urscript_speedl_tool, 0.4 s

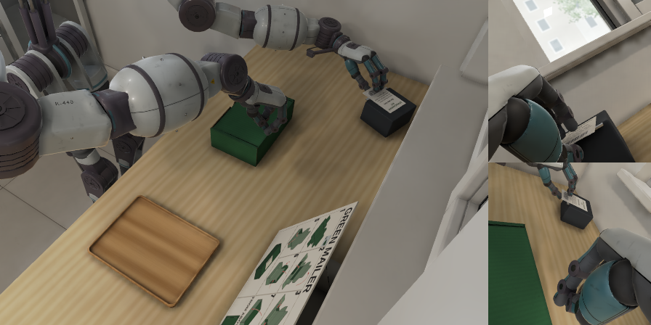R 72 776 757, 1 100 0, 95 -1 31, 0, tips 20 61 148, 35 55 152, 4 64 154. L 432 843 1000, 46 66 -60, -40 75 52, 19, tips 22 -39 154, 30 -79 154, 6 -77 155. Base. Camera 928, 2 78 63, 100 -2 0

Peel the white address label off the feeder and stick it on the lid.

speedl(in_tool([0.000, 0.000, 0.000, 0.00, 0.00, 0.00]), a=5) # right
rq_move(255) # right
set_thumb([-0.009, -0.059, 0.025]) # right
set_index([0.005, 0.041, 0.018]) # right
set_middle([-0.002, 0.022, 0.010]) # right
speedl(in_tool([0.000, 0.000, 0.000, 0.00, 0.00, 0.00]), a=5) # left
rq_move(245) # left
set_thumb([0.000, -0.015, 0.000]) # left
set_index([0.000, 0.012, 0.000]) # left
set_middle([0.000, 0.015, 0.000]) # left
set_base([0.000, 0.000, 0.000])
